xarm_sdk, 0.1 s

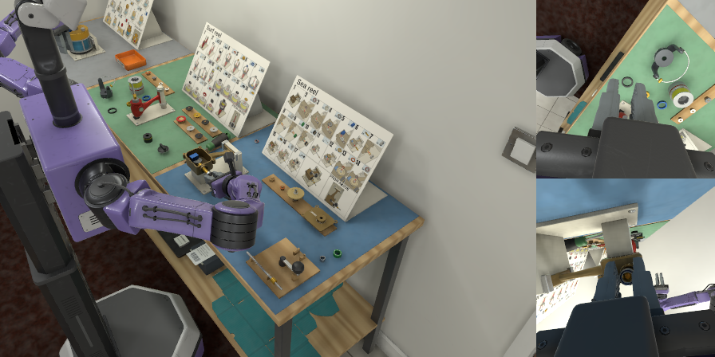R 391 -39 78, -10 91 -41, -99 -11 0, 19. L 166 696 256, 0 0 -100, 84 54 0, 17. Base. Camera -10 -1050 1043, 38 64 -67, 86 -51 0
right.set_servo_cartesian([391.1, -39.1, 78.3, -179.9, 65.7, -83.3])
right.set_gripper_position(169)
left.set_servo_cartesian([165.7, 696.1, 256.2, 179.9, 0.1, 122.9])
left.set_gripper_position(158)
base.move(0.0, 0.0, 0.0)

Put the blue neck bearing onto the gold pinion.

right.set_servo_cartesian([390.5, -34.0, 78.3, -179.9, 65.7, -83.4])
right.set_gripper_position(1)
left.set_servo_cartesian([165.8, 696.0, 256.2, 179.9, 0.1, 122.9])
